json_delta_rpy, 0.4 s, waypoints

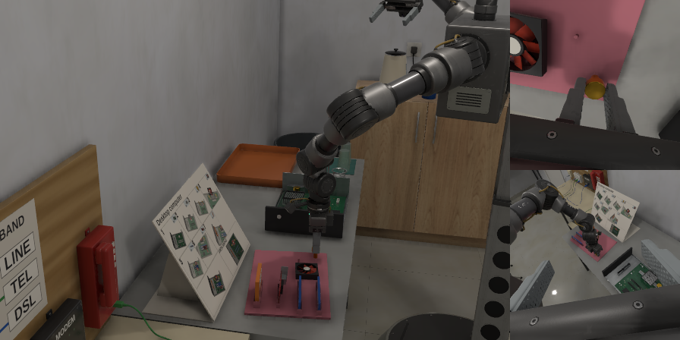R 331 25 668, 26 83 -50, 95 -30 -1, 110. L 392 444 45, 0 0 -100, 35 -94 0, 24. Base. Camera -127 1975 893, 40 -85 -35, -90 -43 1

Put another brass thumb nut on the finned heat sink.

{"right": {"position": {"x": 0.0, "y": 0.1, "z": 0.0}}, "left": {"position": {"x": -0.2, "y": 0.8, "z": 8.4}, "rotation": {"roll": 0.1, "pitch": 0.0, "yaw": 0.0}, "grip": 0.00}, "base": {"forward": 0.1, "left": 0.0, "turn_left": 0.0}}
